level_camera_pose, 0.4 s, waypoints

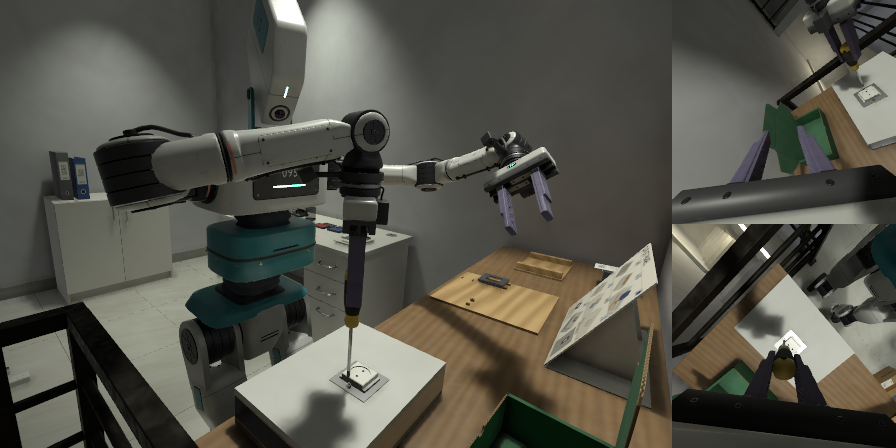R 40 237 517, 0 100 0, 5 0 100, 33. L 346 113 583, -25 48 -84, -62 58 52, 50. Base. Camera 1296, 1 23 97, 100 -4 0
R510559379500600500505500600033 L587528396475548416438558552050 B500500500

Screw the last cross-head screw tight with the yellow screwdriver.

R510562379500600500505500600023
